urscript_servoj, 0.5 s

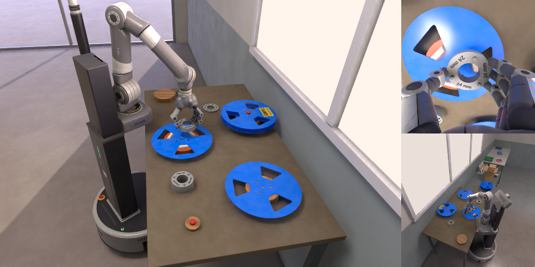R joints 70 -2 12 135 -13 54 -60, 249 -288 113, 2 0 -100, 98 -22 2, 90, tips 0 -56 176, 30 50 178, 0 57 178, -30 48 178. Torso joints 708. Base. Camera -477 -1289 937, 51 62 -59, 78 -63 1
servoj([1.2139, -0.0289, 0.2139, 2.3566, -0.2236, 0.9346, -1.0412])
rq_move(104)
set_thumb([0.000, -0.056, 0.176])
set_index([0.030, 0.050, 0.178])
set_middle([0.000, 0.057, 0.178])
set_ring([-0.030, 0.048, 0.178])
set_torso([0.708])
set_base([0.000, 0.000, 0.0000])

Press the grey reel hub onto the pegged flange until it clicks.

servoj([1.2633, 0.0130, 0.1368, 2.4026, -0.2157, 0.8408, -1.1094])
rq_move(129)
set_thumb([0.000, -0.023, 0.170])
set_index([0.030, 0.033, 0.176])
set_middle([0.000, 0.032, 0.176])
set_ring([-0.030, 0.032, 0.176])
set_base([0.000, 0.000, 0.0004])
